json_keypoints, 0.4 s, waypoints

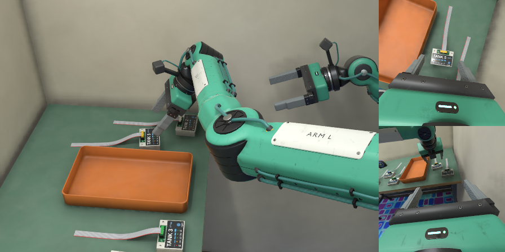R 646 -49 148, 63 70 -35, 74 -67 -2, 110. L 819 208 83, 32 47 -82, 82 -58 -1, 87. Camera 83 722 788, 59 -50 -63, -64 -77 1
{"right": {"points": [570.4, -133.0, 189.8, 597.4, -5.5, 149.3, 693.7, -92.8, 147.2]}, "left": {"points": [780.0, 151.4, 181.2, 862.7, 176.8, 82.3, 775.2, 238.4, 82.8]}}

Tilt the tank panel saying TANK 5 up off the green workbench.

{"right": {"points": [570.0, -133.3, 179.6, 597.1, -5.8, 139.2, 693.3, -93.1, 137.1]}, "left": {"points": [780.0, 151.0, 171.2, 862.7, 176.4, 72.3, 775.2, 238.0, 72.8]}}
